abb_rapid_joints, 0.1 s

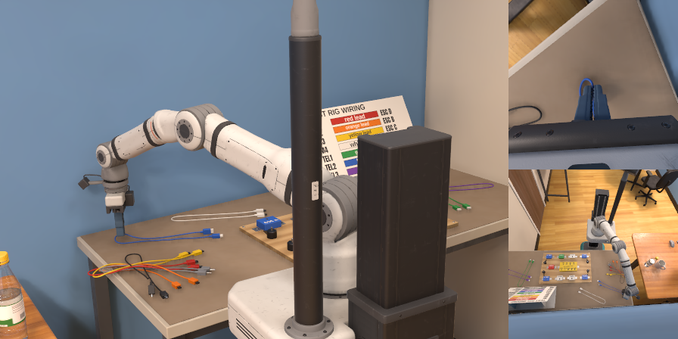R joints -21 68 47 0 65 135, 749 258 851, 0 -1 -100, 91 -41 0, 3. Torso joints 514. Base. Camera -1044 737 1576, 85 -43 -29, -46 -89 -3
MoveAbsJ [-20.6,68.1,47.0,-0.3,65.2,135.2], vmax, fine, tool0;
g_MoveTo 2.7;
Set_torso [513.7];
Set_base [0.0,0.0,0.0];

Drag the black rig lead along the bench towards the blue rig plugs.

MoveAbsJ [-20.8,68.9,45.8,-0.3,65.6,135.9], vmax, fine, tool0;
g_MoveTo 4.7;
